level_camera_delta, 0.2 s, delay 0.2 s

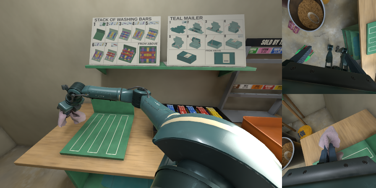R -425 337 445, -61 77 20, 31 0 95, 4. L -453 144 -53, 0 100 0, 57 0 82, 110. Base. Head -55 26. Camera 505, 0 44 90, 100 0 0

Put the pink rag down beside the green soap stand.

R441570496501497501496 L500500500500500500500
